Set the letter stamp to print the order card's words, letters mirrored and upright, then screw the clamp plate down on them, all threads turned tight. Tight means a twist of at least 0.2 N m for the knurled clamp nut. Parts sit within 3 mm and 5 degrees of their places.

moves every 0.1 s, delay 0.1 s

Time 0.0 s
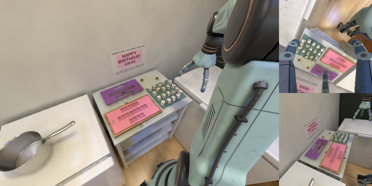C547 R573597366499600500417499444142t500418647i571541647m429541647e542510288

hold
B500499500
B501495499
B503490498
B504486498
B506481497
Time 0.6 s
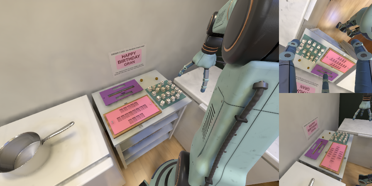C547 R573596366499600500417499444142t500418647i571541647m429541647e542510288

B507477496
B508473496
B508470496
B509468495
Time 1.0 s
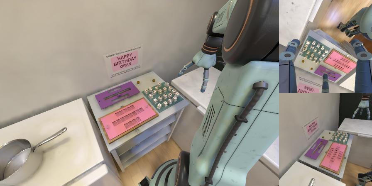C547 R573596366499600500417499444142t500418647i571541647m429541647e542510288

B510466494
B510464494
B510462494
B511462494
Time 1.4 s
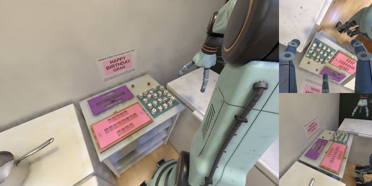C547 R573596366499600500417499444142t500418647i571541647m429541647e542510288

B511463494
B510464494
B509466494
B509468495
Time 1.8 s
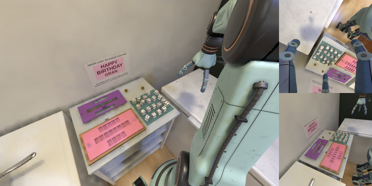C547 R573597366499600500417499444142t500418647i571541647m429541647e542510287

B509470495
B508473496
B507477496
B505481497
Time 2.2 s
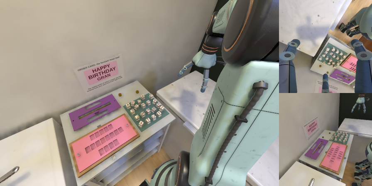C547 R573597366499600500417499444142t500418647i571541647m429541647e542510287

B504485498
B503490499
hold
hold
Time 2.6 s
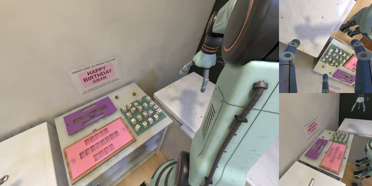C547 R572597366499600500417499444142t500418647i571541647m429541647e542510287

hold
hold
hold
hold
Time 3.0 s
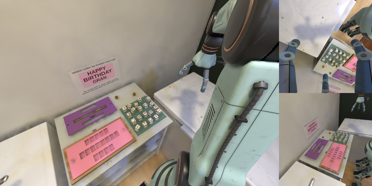C547 R573596366499600500417499444142t500418647i571541647m429541647e542510288

hold
hold
R498502500500502500500t500512500i490494500m510494500
R497504500500504500500
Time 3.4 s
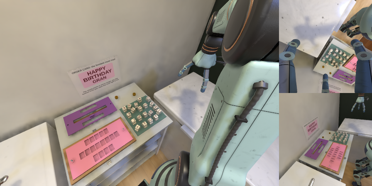C547 R573597366499600500417499444142t500418647i571541647m429541647e542510288

R494507501500506500500t500511499i491495499m509495499
R491510501500509500500t500507499i491495499m509495499
R489514501500512500500t500506500i490495500m510495500
R488516501500514500500t500505500i490494500m510494500
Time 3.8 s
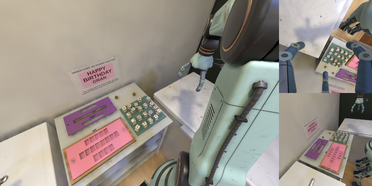C547 R570600366499600500412499452119t500432646i558534647m442534647e542510288

R485519501500516500500t500506500i489494500m511494500
R483521501500518500500t500507500i490494500m510494500
R482523501500519500500t500508500i490494500m510494500
R483524501501519500500t500508500i490494500m510494500
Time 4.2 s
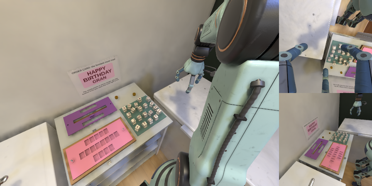C547 R564608366500600500403500474095t500440646i546527647m454527647e541511290

R483524501501519500500t500509500i490494500m510494500
R483523501500519501500t500509500i490494500m510494500
R483524501500519501500t500510500i490494500m510494500
R483525502500518500500t500512500i489494500m511494500
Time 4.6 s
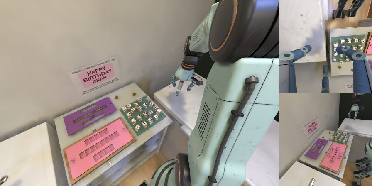C547 R556618367500600500400500503070t500451647i534520647m466520647e540512293

R483525501500518500500t500512500i495497500m505497500
R484524501501517500500t500512500i495497500m505497500
R485524501501517500500t500509500i499499500m501500500
R484525501500517500500t500505499i490494497m510494497
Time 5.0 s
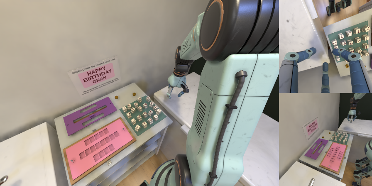C547 R549629367500600500404500530047t500465647i526515647m474515647e539514298

R485525502500517501500t500504500i499499500m501499500
R485525501500516501500t500506498i492496497m508495497
R485526501500516500500t500514496i486492494m514492494
R485525501501516500500t500501501i503502501m497502501
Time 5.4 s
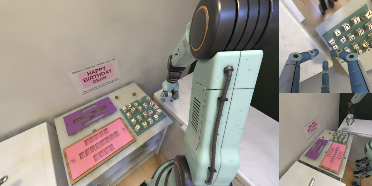C547 R542640368500600500415500553034t500472646i520512646m480512646e537517305

R487523501501515500500
R488523500500513500500
R491522500500510501500
R493519501500507501500t500499500
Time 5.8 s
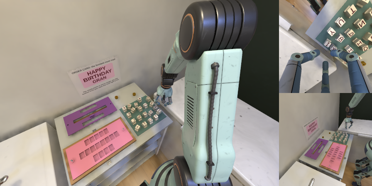C547 R536651368500600500429501570035t500474647i522512646m478512646e534521312

R496517500500505500500
R497516500
R499512500501501500500
R500509500
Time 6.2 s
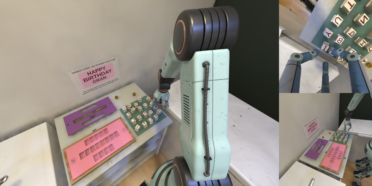C547 R534658368500600500435500576038t500473647i523513646m477513646e533525317

R500507500
R500505500
hold
hold
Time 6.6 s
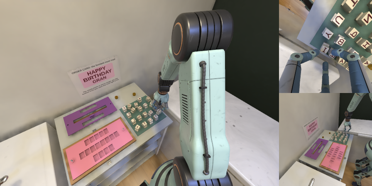C547 R534662368500600500435500576038t500473647i523513646m477513646e533526319

hold
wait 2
R500507499500499500500
R501514499500497500500
R501519499499497500500
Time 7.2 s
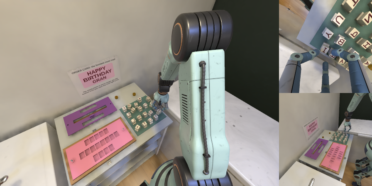C547 R534663368500600500435500576038t500473647i523513646m477513646e533527320

R501519499500498500500t500505500i496498500m504498500
R500516499
R500512499500499500500t500505500i496498500m504498500
R500507500t500501500i499499500m501499500
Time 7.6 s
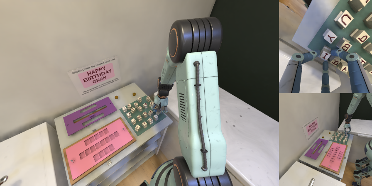C547 R535671368500600500432500574032t500477647i521512647m479512647e533531325

Rt500505498i495497498m505497498
R500500500t500508497i491494496m509494496
Rt500509496i489494495m511494495
R500498500
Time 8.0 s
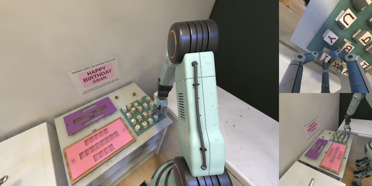C547 R535672368500600500432500573025t500480646i518510646m482510646e533533326

R500490500
R499480499t500506498
R495469497500498500500
R488464493500494500500
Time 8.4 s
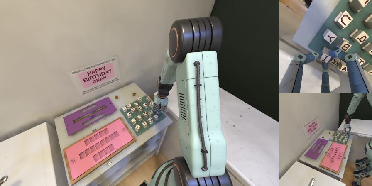C547 R534668367500600500432500573024t500481645i518510646m482510646e533530323

R473472484500485500500
R458485475500477500500
R448494471499473500500
R444498468499471500500
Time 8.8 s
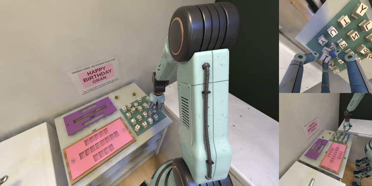C547 R523656361500600501418500558024t500481646i518510646m482510646e529522311

R444500468500471500500
R444500468500471501500
R443500468499470501500
R444500468499470501500
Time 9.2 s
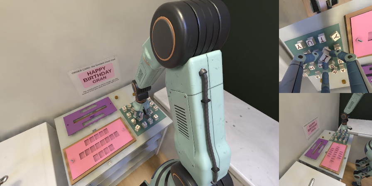C547 R499656347501600501402501518024t500481646i518510646m482510646e519520304

R444501468499471501500
R444501468499471501500
R446501469499472501500
R450503471500473501500
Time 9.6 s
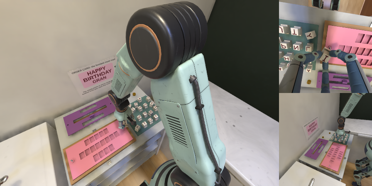C547 R475656333500600500404500473024t500481646i518510646m482510646e509520299

R461511478500479501500
R473520485499486500500
R487521494499494500500
R496516499500498501500
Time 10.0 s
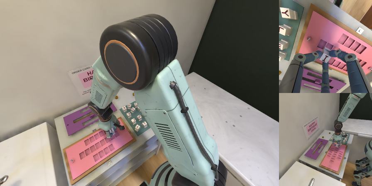C547 R458660324501600500417501445024t500481646i518510646m482510646e498525297

R500509500
hold
hold
hold
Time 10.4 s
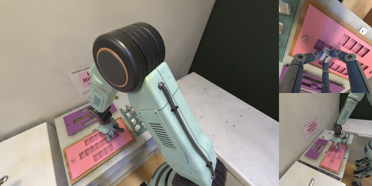C547 R457665323500600500418500443024t500481646i518510646m482510646e495527299

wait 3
R500504497
R501508494499499499500i489496496m511496496
R501509495
R500508498
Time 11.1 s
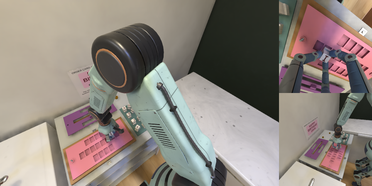C547 R457666322500600499418500443024t500481646i518510646m482510646e494528299

R500507500
R500506500
R500504500
hold
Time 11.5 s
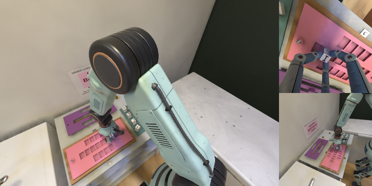C547 R457670321501600499418500443024t500482646i518510646m482510646e493530300

hold
Rt500504499i492497497m508497497
Rt500501499i497499499m503499499
Rt500499500i501501500m499501500
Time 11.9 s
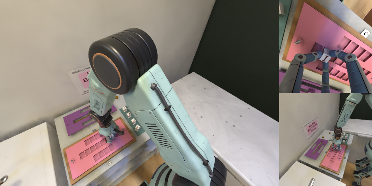C547 R457670321501600499418500443024t500481646i518510646m482510646e492530300

Rt500497500i503502500m497502500
Rt500497500
Rm498501500
Rt500498500
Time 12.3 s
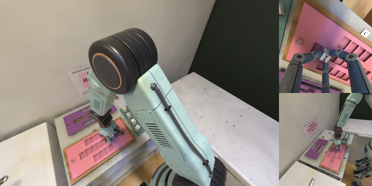C547 R457670321501600499418500443030t500478646i521512646m480512646e492530300

Rt500498500i501500500
Rt500498500
Rm499500500
Rt500499500
hold
Rt500499501
R500499500
R500492500
R502484501
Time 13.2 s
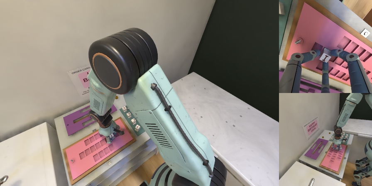C547 R457670321501600499418500443034t500475647i522512646m478512646e493530300

R509478506500502500500
R519478513500503500500t500498500i502501500m498501500
R532485522500505500500
R542494529500508500500
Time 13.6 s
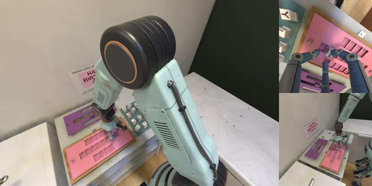C547 R463661326500600499416500445036t500474647i522513646m477513646e499525298

R546499533500509500500
R549500535500508499500
R549500534501508499500
R549500534501509499500
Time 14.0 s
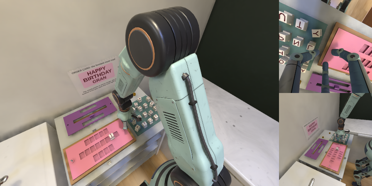C547 R483660339500600499410499456038t500473647i523513646m476513646e509523303

R549500534501509500500
R549500534500509500500
R548500533500508499500
R545502532501508499500
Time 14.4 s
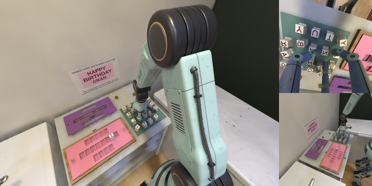C547 R504660354499600499405499469038t500473647i523513646m476513646e519523310

R537506526501507499500
R528509520501505499500
R516512512
R506511505500501499500
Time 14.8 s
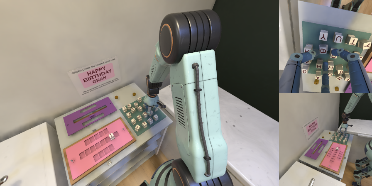C547 R519663364499600500403499477038t500473647i523513646m476513646e526526317

R502507501
hold
hold
hold
hold
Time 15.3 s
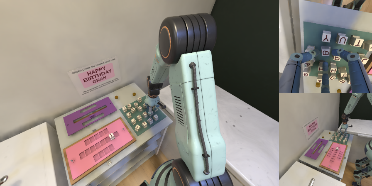C547 R520665365500600499403500478038t500473647i523513646m476513646e526528320

R499508500
R499516500501501501500t500506500i496498500m504498500
R500518500
R500514500t500506500i496498500m504498500
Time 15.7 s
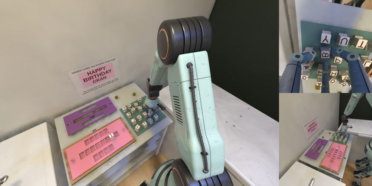C547 R520670365500600500402500478034t500475647i522512646m478513646e526530322

R500508499i496498500m504498500
Rt500504498i496498498m504498498
Rt500507497i493495497m507496497
hold
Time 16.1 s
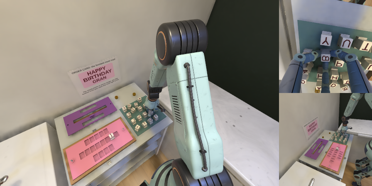C547 R520672365500600500402500478026t500480646i518512646m483510646e525532324

R500499500i494494497
R500492500t500506498
R499482500
R497471498500503500500
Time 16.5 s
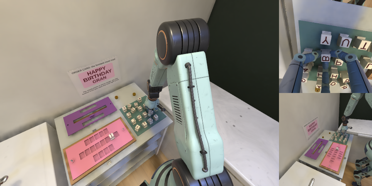C547 R520670365499600500402500478023t500480646i518511646m484509645e525531323

R493466494500507500500
R480472486500517500500
R467481477499529500500i493493496m504498498
R458491471499537500500m505498498
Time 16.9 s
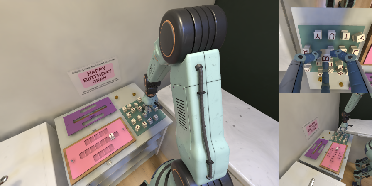C547 R513657360500600501400500498023t500480646i518511646m485509645e525523313

R453498468500542500500t500507497i492492496m506497498
R451500466500544501500t500508496m506496497
R451500467500544502500i491492495
R451500466499545501500
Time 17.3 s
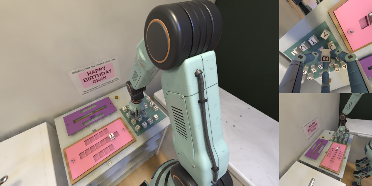C547 R493656346500600501417500556022t500481646i518511646m485509645e518520305

R452501466499544501500t500508497
R452502467500543501500
R456504470500539502500
R466510477499530502500
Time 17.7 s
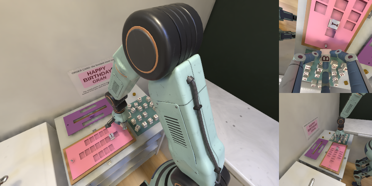C547 R473656332501600501467499594022t500480646i518511646m485508644e509521299

R476517484499521501500i492491496m505497498
R488518493499511501500
R496514498
R500508500t500507497i493492496m504498498
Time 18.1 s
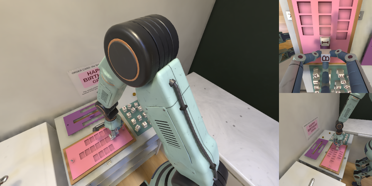C547 R465663327500600500493500600022t500480646i518510646m485509645e501525299

R501503500
Rm503498498
hold
hold
